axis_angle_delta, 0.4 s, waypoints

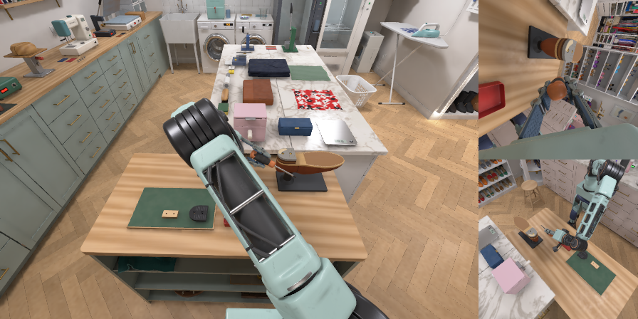R 571 60 220, -1 -85 -53, 44 -48 76, 32. Base. Camera 2 136 765, 72 1 -69, 2 -100 0

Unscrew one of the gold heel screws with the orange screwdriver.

position: 1.8 -3.2 7.3; rotation: 0.26 -0.75 -0.61 49.1; gripper: 0.0
base: 0.0 0.0 0.0
